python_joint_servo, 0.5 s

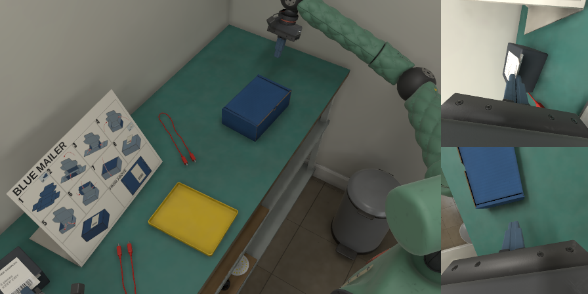R joints 80 47 -60 74 93 -107 -77, 900 -411 153, -7 27 -96, 97 26 0, 0. L joints 120 108 -124 126 24 -38 -29, 637 665 88, 92 19 -34, -33 -7 -94, 0. Torso joints 458. Base. Camera 35 543 1127, 50 -40 -77, -62 -79 1
right.servo_j([1.398, 0.824, -1.048, 1.294, 1.626, -1.860, -1.348])
right.gripper.move(0.000)
left.servo_j([2.089, 1.887, -2.161, 2.204, 0.420, -0.661, -0.508])
left.gripper.move(0.000)
torso.move(0.458)
base.move(0.000, 0.000, 0.000)

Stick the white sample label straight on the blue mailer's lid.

right.servo_j([1.398, 0.825, -1.047, 1.295, 1.626, -1.860, -1.347])
left.servo_j([2.066, 1.882, -2.062, 2.217, 0.529, -0.700, -0.580])
